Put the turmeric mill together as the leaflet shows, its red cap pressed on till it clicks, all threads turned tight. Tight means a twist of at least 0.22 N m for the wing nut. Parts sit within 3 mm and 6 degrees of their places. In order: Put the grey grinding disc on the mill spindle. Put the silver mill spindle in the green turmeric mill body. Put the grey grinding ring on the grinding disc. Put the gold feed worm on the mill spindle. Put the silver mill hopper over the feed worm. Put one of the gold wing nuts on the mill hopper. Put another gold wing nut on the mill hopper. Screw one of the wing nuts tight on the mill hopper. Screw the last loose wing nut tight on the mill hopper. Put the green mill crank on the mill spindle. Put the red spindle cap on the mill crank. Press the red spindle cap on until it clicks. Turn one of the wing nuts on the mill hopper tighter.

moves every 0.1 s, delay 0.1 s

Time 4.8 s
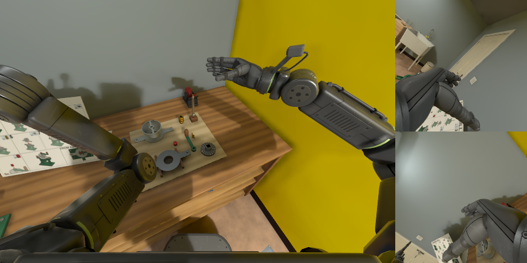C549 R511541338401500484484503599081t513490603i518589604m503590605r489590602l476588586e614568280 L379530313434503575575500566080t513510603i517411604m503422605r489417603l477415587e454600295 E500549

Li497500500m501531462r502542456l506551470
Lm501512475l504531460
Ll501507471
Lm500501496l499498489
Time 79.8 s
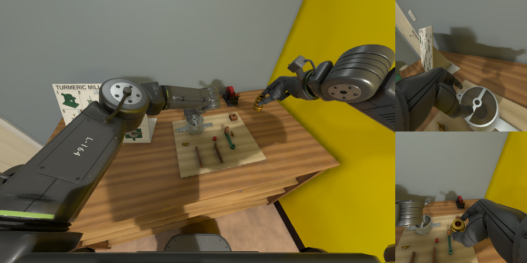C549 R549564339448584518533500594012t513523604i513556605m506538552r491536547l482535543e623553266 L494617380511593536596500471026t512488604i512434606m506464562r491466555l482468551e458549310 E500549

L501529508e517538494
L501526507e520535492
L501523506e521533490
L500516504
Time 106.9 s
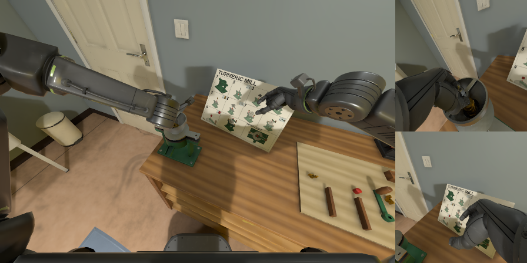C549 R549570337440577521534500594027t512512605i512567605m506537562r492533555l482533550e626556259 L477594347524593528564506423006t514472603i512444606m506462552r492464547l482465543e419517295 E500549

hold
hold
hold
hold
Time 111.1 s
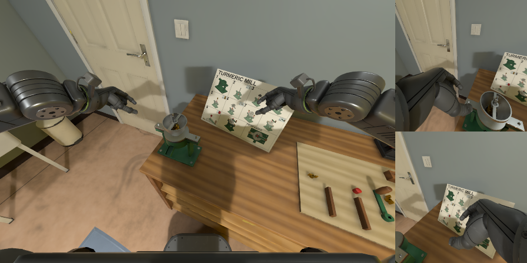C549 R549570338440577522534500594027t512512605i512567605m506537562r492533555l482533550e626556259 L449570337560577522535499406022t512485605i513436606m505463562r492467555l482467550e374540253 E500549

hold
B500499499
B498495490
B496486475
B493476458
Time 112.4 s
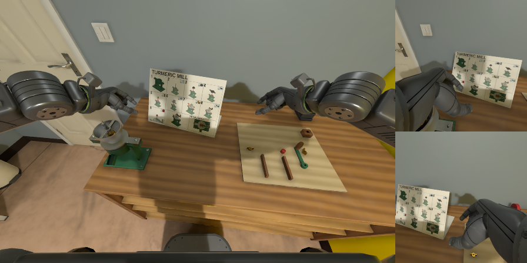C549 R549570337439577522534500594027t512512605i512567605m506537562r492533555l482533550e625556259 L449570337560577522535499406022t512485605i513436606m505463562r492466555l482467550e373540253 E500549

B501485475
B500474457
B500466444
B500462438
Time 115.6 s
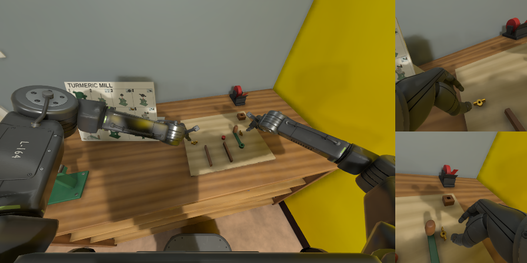C549 R565629369469593521557501582016t512519604i513559605m506537563r492534556l482533551e611577278 L489629354535593513535500406016t513481605i513441605m505463562r492467556l482467550e419551304 E500549

hold
R500500499
L499500500
R500500500
R500500500
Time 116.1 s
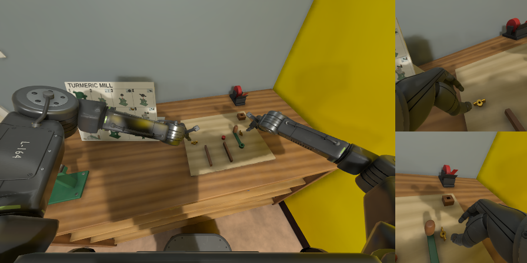C549 R566629369469593521557500582016t512519604i513559605m506537563r492534556l482533551e611577278 L489629354535593514535500406016t513481605i513441605m505463562r492467556l482467550e419551304 E500549

hold
hold
hold
R496512501500501499500 L504512500499500500500
R492525504 L508524502
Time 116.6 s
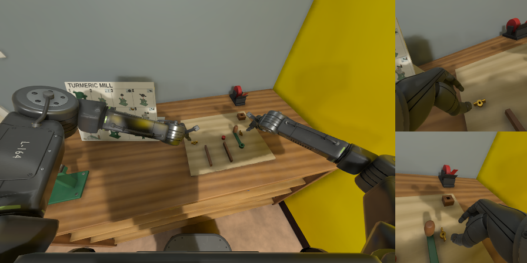C549 R566629369469593521557500582016t512519604i513559605m506537563r492534556l482533551e611577279 L488629355535593514535500406016t513481605i513441605m505463562r492467556l482467550e419551305 E500549

R490532506 L511531503e521521507
R490530506500501500500 L511530503500501500500e521520506
R491526504 L510526502e518520504
R492522503 L508523501e514521502
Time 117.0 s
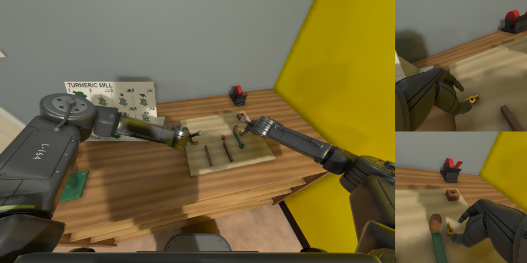C549 R562640372470593521558500581016t512519604i513559605m506537563r492534556l482533551e606582281 L492639356535593512534499406016t513481605i513441605m505463562r492466556l482467550e424557306 E500549

R494515502 L505516500e512514502
R496509501 L503509500e508510501
L501504499e506506501
Rt501500500
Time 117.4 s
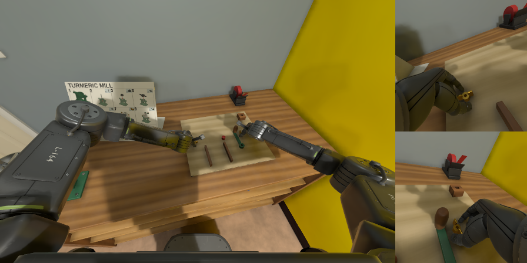C549 R561645373470593522558500581016t512519604i513559605m506537563r492534556l482533551e603586283 L494645357535593512534499406016t513481605i513441605m505463562r492467556l482467550e428562307 E500549

hold
Rt500502500i500498500 Lt499497500i499502500
Rt500504500i500495500 Lt499495500i499504500
Lt500495500
Rt500504500i500495500 Lt500494500i500505500
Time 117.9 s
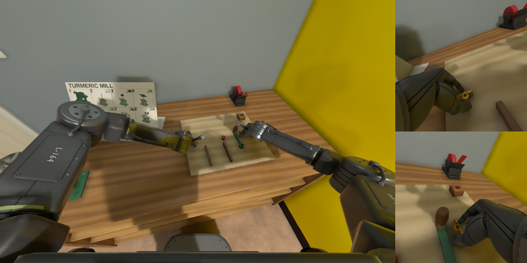C549 R560645373470593522558500581013t512521604i513556605m506537563r492534556l482533551e603586283 L495645357535593512534500406013t513479605i513442605m505463562r492467556l482467550e428562307 E500549

Rt500504500i500495500 Lt500495500i501506500
Rt500504500i501495500 Lt499495500
Rt500505500i501495500 Lt499495500i500507500
Rt500505500i501495500 Lt499495500i500507500
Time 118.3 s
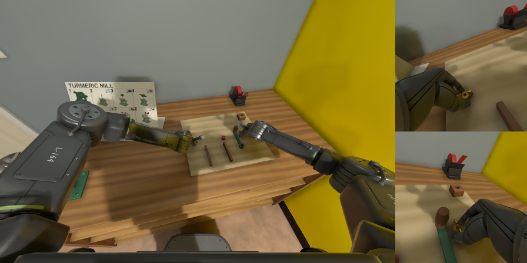C549 R560645373470593522558500581008t513523605i513551605m506537563r492534556l482533551e603586283 L495645357535593513534500406006t513474605i513447606m505463562r492466556l482467550e428562307 E500549

Rt500502499i500498499 Lt499498499i500503499
Rt500507498i501495498m500500499r500500499l500500499 Lt500494498i501507497m500500499r500500499
Rt500512496i501491496m500500497r500500497l500500498 Lt501489496i502511495m500500497r500500497l501500498
Rt501514496i502489496l501500498 Lt501487496i502512496
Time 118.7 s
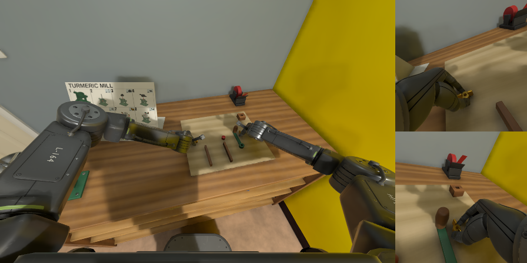C549 R560645373470593522558500581006t513524605i514549605m506537562r492534555l482533550e603586283 L495645357535593513534500406004t513473605i513449605m505463562r492467555l482467550e428562307 E500549

Rm500500497l501500498 Lm500500497
Rm500500497r500500498l501500498 Lm500500497r500500498l501500498
Rr500500498 Lr500500498
Rm500500497r500500498l500500498 Lm500500497r500500498l500500498
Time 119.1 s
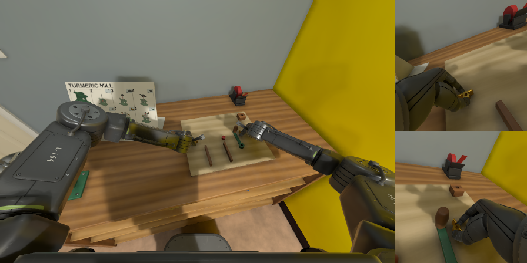C549 R560645373470593522558500581005t513525604i514548605m506537559r492534552l483533547e603586283 L495645357535593512534499406003t513472605i513450605m505463558r492467552l483467547e428562307 E500549

hold
Rm500500497r500500498l500500498 Lm500500498r500500498l500500498
Lm500500498r500500498
hold
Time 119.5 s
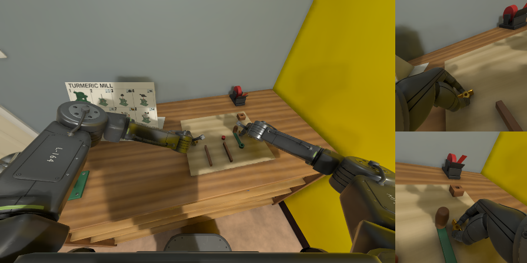C549 R561645373470593522558500581005t513525604i514549605m506537556r492533550l482533546e603586283 L495645357535593512534499406003t513472605i513450605m505463556r492467550l482467545e428562307 E500549

Rm500500498r500501498l500501498 Lm500500498r499499498l500499499
hold
R500499499t500506499i500495499m500501498 L499499500
R500489499t500505499i500496499m500501500r499501500l500501500 L499489500
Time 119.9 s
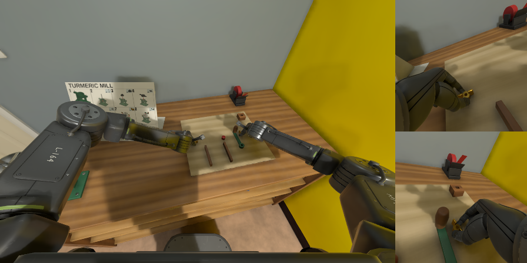C549 R561645373470593522558500581005t513526604i514549605m506537553r492534548l482534544e603586283 L495645357535593512534499406003t513472605i513450605m506463554r492466548l482466544e428562307 E500549

R499478499m500500502l500500501 L499477499t500487496m500499499r500499499l500499499
R496467497501498500500r500501501 L498465499500504500500t500491497i501507498e493476500
R493460496500495500500 L497458498500508500500t500495499i501504499m500500501r500498500l500499500e488469499
R489452495500491500500e503489504 L494449500500513500500t501494498i501505498r500499501l500500501e483461495
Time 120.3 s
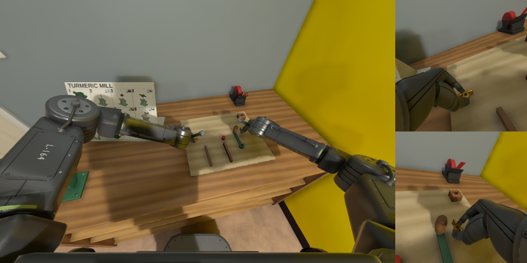C549 R560638372469593522557500582005t513526604i513550606m506537555r492535549l482534544e604584282 L494637357535593511532499405003t513472604i513450606m506462553r492465547l482465543e426558307 E500549

R485446495500488500500e507477505 L493441501500518500500m500501502e479455489
R482441494500485500500t501505499i501494498m500500501r500500501l500500501 L492435502500521500500r500500501e479449486
R480439494500484500500t501506498i501493497 L491434502500522500500t500493498i500507498e478455483
R475441492500482500500t501508498i501491497m500500499r500500499l501500500 L490437502500522500500t500492498i501508498e480462482
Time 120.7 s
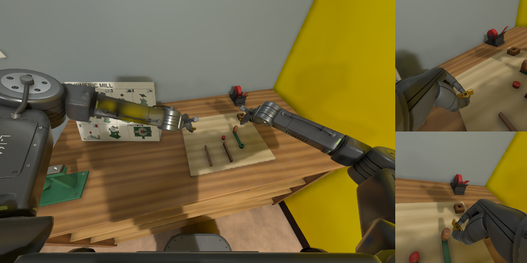C549 R555618371467593517545500590005t513525604i513549605m506537555r492535550l482534545e608575283 L492616357537593504511500401003t513472604i513449605m506463555r492464549l482465544e418542303 E500549

R470445491500480500500t501509497i501491497l500501499 L490442502500523500500t500491497i501510497m500500499r500500499e481473483
R466454491500478500500t502511497i502490497m500500498l500501498 L490451503500523500500t501490497i502511497m500499498l500500499e483484486
R465464490500477500500t502512497i502489496m500501498r499501498 L490459503500523499500t501489496i502512496e486494490
R463473490500477500500 L489468503500523499500t501490497i502510497r500499499
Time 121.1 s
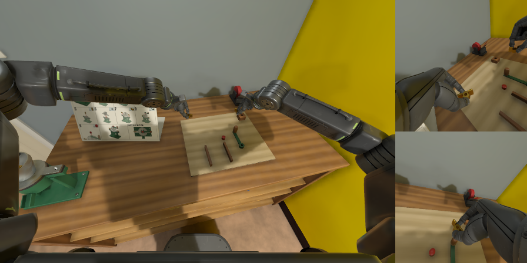C549 R544600368464593508521500598005t513526604i514549605m506537554r492535548l482535544e609567286 L488596358536593493483499401002t513471604i513450605m506462554r492465548l481465544e411530297 E500549

R463479489500477500500 L489476502500524499500t501494498i501506498
R462482489500478501500 L489482502500524500500t501496499i501505499m500501501r500500501l501500501
R463483490500478501500t502510497i502490496 L488485502500524500500m500501502
R466485491500481500500t502509498i501491497 L488487502500524500500t500495499
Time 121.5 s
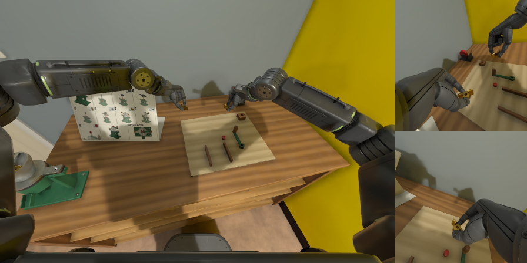C549 R531592364463593498493500600005t513526604i514549605m506538553r491536547l481535543e605564290 L484587360533593483456499410003t513472604i513449606m506462553r492464548l482465544e405533294 E500549

R472487492500484500500t502508498i501493498 L488487501500524500500m500500502r500501501l500501501
R483492494500490500500t501504499i500496499m500500501 L489487501500524500500i500505498
Rm500499502r500499501l501499501 L490487501500524500500
R499499498i500495498r500499502 L490488502500523500500
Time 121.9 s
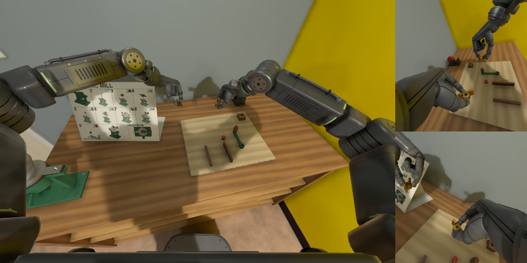C549 R522588362464593491475500597006t514526604i514550606m506538553r491536547l481535543e601563294 L480583360526593474432499427003t513472605i513449606m506463556r492465549l482466545e405540295 E500549

Rm500499502l501499502 L490488502500522500500e521505514
L490489502500520500500e523500514
L492490501500517500500e522499512
L495493500500511500500t501493498i501507498
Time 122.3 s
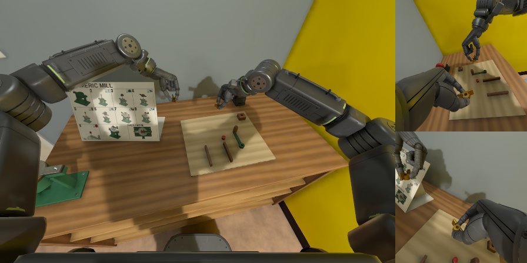C549 R522588362464593491475500597005t513525604i513549605m506537555r491535549l482534545e600563294 L476578361519593468415499448003t513472605i513449605m506463556r492465549l482466545e410542299 E500549

R500500498 Lt501495498i501505498
hold
Li501505499
Lt500495499
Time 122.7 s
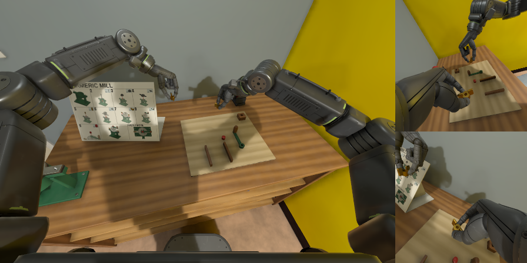C549 R522588362464593491475500597005t513525604i513549605m506537555r491535549l482534545e600563294 L475577362516593466411499454003t514472604i513449605m506463556r492465549l482466545e412541300 E500549

hold
hold
L501500497
hold
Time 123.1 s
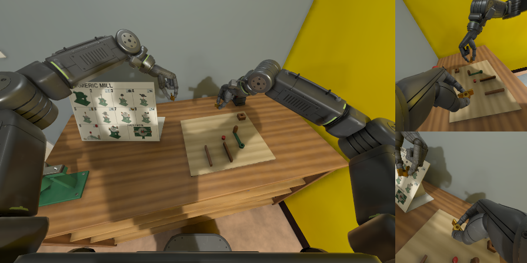C549 R522588362464593491475500597005t513525604i513549605m506537555r491535549l482534545e600563294 L475577362516593466411499454003t513472604i513449606m506463556r492465549l482466545e412541300 E500549

hold
hold
L500500498
B499504501
B496511503
